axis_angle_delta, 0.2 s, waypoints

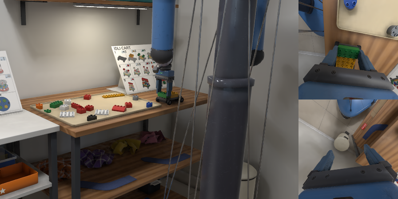R 325 -304 145, 0 0 -100, 34 94 0, 94. L 413 50 60, 0 0 -100, 91 41 0, 62. Base. Camera -1282 786 487, 90 -35 -25, -35 -94 4

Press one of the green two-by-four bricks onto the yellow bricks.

right position: 0.0 -0.1 0.0; rotation: -0.53 0.42 0.74 0.4
left position: -0.3 -0.1 -0.2; rotation: 0.10 -0.14 0.98 0.3; gripper: 5.3
base: 0.0 0.0 0.0
